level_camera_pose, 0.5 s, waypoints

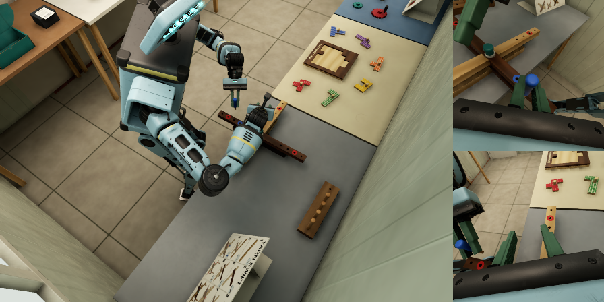R 131 1057 850, 22 58 79, 97 -1 -26, 44. L 1 1096 896, -1 55 -83, -100 0 2, 13. Base. Camera 1240, -3 86 50, 100 4 0
R533764462522558579597499474044 L500774474499555417400500502013 B500500500

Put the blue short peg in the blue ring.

L493775466494555417400500508000
